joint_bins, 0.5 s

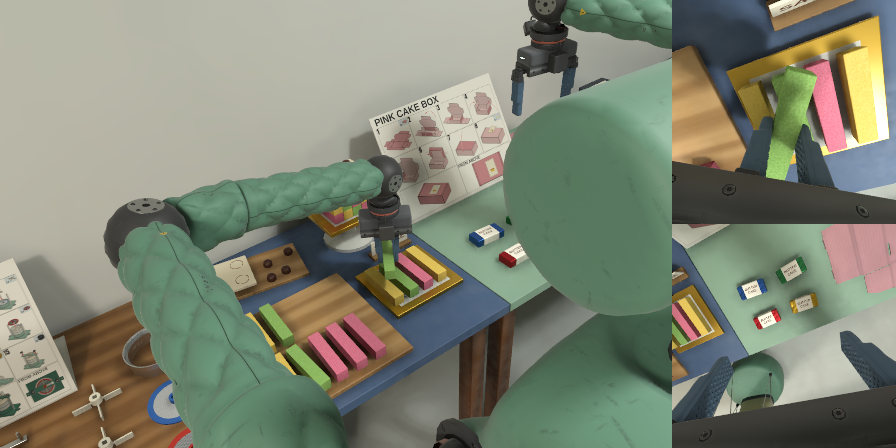R joints 103 62 -92 96 -83 98 -146, 791 -463 1142, 0 0 -100, 0 -100 0, 110. L joints 92 16 -106 88 92 -74 51, 799 -88 868, 0 1 -100, -36 -93 0, 24. Torso joints 662. Camera -81 269 1642, 79 -22 -58, -35 -93 -12

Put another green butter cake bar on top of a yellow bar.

130 127 129 127 129 130 128 255 128 109 129 113 131 127 204 54 122
